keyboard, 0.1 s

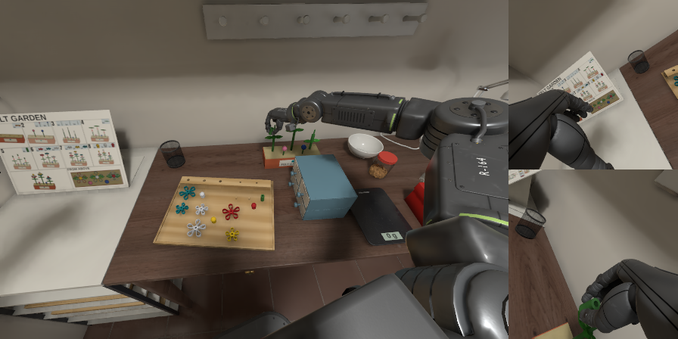R 64 388 575, -19 96 20, -67 -27 69, 6, tips 12 29 104, 20 47 105, 5 48 105, -8 35 49, -18 34 45. L -458 239 179, 0 100 0, 36 0 -93, 81, tips 13 10 103, 18 -89 104, 3 -90 105, -11 -90 102, -24 -88 86. Base. Head -21 46. Camera 592, 0 72 70, 100 0 0

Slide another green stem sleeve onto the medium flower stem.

R> d4 r4 w9 e1 j1 x6 middle 0 1 1 little 0 0 -1
